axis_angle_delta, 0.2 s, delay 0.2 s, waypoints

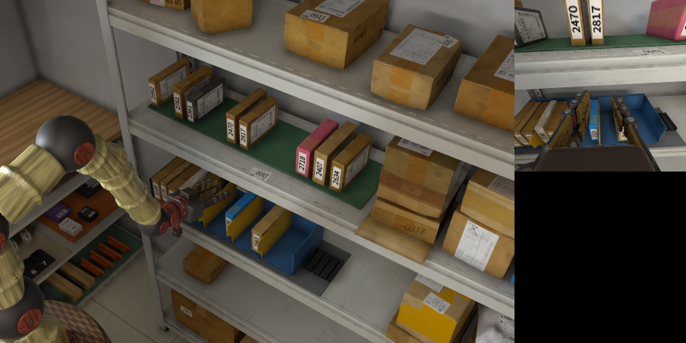R 697 6 314, 94 0 -34, 0 -100 0, 40. Base. Camera -233 -797 1483, 61 43 -67, 58 -81 0

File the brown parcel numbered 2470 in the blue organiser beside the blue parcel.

position: 0.4 3.4 9.8; rotation: -0.56 0.33 0.76 1.0
base: 0.0 0.0 0.0
